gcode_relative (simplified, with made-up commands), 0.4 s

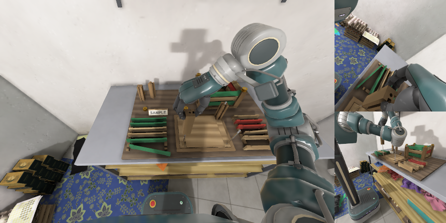R 350 -100 1079, 2 1 -100, -3 100 1, 23, tips 16 28 124, 23 66 125, 6 66 125, -10 42 56, -22 42 51. Base. Camera 129 -29 1367, 63 0 -77, -2 -100 -2

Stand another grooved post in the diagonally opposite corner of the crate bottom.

G91 G1 X-0.1 Y-0.7 Z-8.5 A0.0 B0.0 C0.0 S8.9
